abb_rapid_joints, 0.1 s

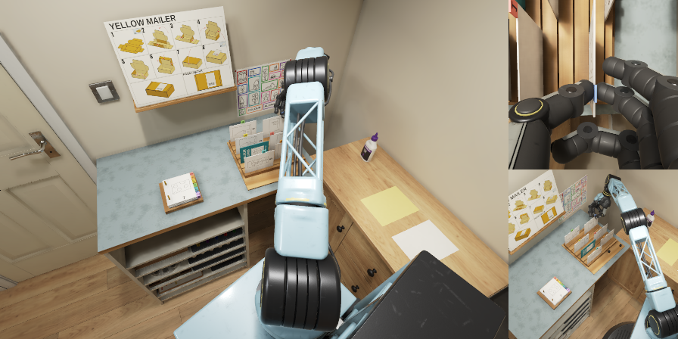R joints 45 67 -14 48 37 81 -43, 696 -597 159, 20 39 -90, 93 -35 5, 0, tips 0 -9 174, 30 19 178, 0 10 175, -30 -25 119. Torso joints 617. Camera 1 153 906, 51 -41 -76, -63 -78 0
MoveAbsJ [44.8,66.9,-14.5,47.9,37.0,80.6,-43.0], vmax, fine, tool0;
g_MoveTo 0.0;
Set_thumb [0.0,-9.3,174.4];
Set_index [30.3,18.7,178.2];
Set_middle [0.0,10.4,175.0];
Set_ring [-30.3,-25.1,119.0];
Set_torso [617.3];

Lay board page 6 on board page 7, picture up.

MoveAbsJ [45.0,63.0,-14.1,50.2,37.7,82.5,-39.8], vmax, fine, tool0;
Set_thumb [0.0,5.9,167.2];
Set_index [30.3,18.4,178.1];
Set_middle [0.0,-10.6,164.0];
Set_ring [-30.3,-25.4,119.5];
